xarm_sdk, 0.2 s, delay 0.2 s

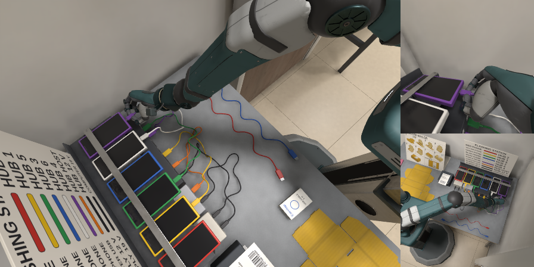R 585 532 112, 1 73 -69, 100 -2 0, 0, tips 17 37 105, 18 59 108, 7 45 63. Base. Camera 231 500 719, 27 -16 -95, -64 -77 -5
arm.set_servo_cartesian([584.6, 531.6, 112.2, -179.6, -46.5, 88.4])
arm.set_gripper_position(2)
arm.move_thumb(16.5, 36.9, 105.4)
arm.move_index(18.1, 59.0, 108.5)
arm.move_middle(6.8, 45.4, 62.6)
base.move(0.0, 0.0, 0.0)

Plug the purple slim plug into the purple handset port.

arm.set_servo_cartesian([583.0, 536.0, 113.0, -179.7, -46.7, 88.8])
arm.set_gripper_position(0)
arm.move_thumb(20.5, 54.6, 94.7)
arm.move_index(22.0, 40.6, 96.9)
arm.move_middle(6.8, 45.3, 62.7)
